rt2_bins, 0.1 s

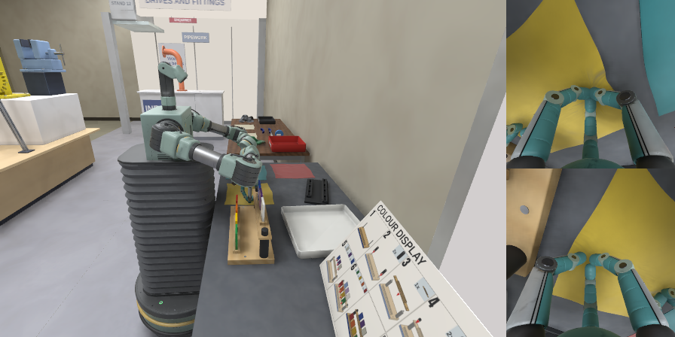R 397 -101 14, 0 0 -100, 4 100 0, 7, tips 0 -16 145, 6 3 146, -10 5 146. L 399 73 12, 0 0 -100, 4 100 0, 0, tips 0 5 143, 5 -4 142, -7 -4 141. Base. Camera 314 -1198 617, 8 93 -37, 100 -8 1

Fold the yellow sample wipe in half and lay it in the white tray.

0 128 128 128 128 128 128 250 128 128 128 127 127 128 130 127 128 128 128 128 128 128 128 255 128 128 128 128 129 128 128 128 128 128 128 128
